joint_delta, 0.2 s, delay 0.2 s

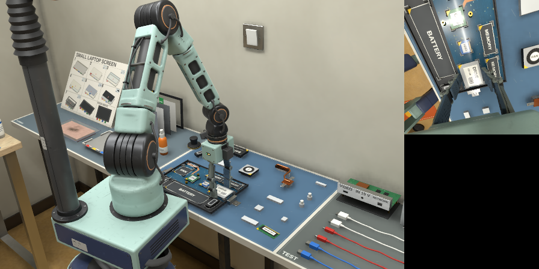R joints -18 37 -23 126 36 23 -114, 415 -18 813, 1 -1 -100, 98 -18 1, 60. Torso joints 361. Base. Camera -665 -659 1655, 75 49 -45, 52 -85 -6

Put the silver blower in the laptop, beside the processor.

R476492454433451583548507 B500500500
